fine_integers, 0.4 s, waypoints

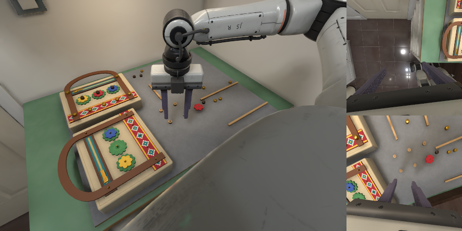R 393 -297 90, -1 1 -100, -64 -77 0, 51. L 380 300 246, 0 0 -100, 0 -100 0, 128. Base. Head -41 48. Camera 129 -52 486, 50 -44 -75, -66 -75 0
39268,-29701,9012,-29514,10654,105,5144,38035,30001,24623,31409,7,-14,12800,0,0,0,-7238,8418

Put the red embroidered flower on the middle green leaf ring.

40295,-39024,7229,-26427,17009,55,5144,38050,29987,24668,31417,-2,-3,12800,-8,1,-4,-7224,8409
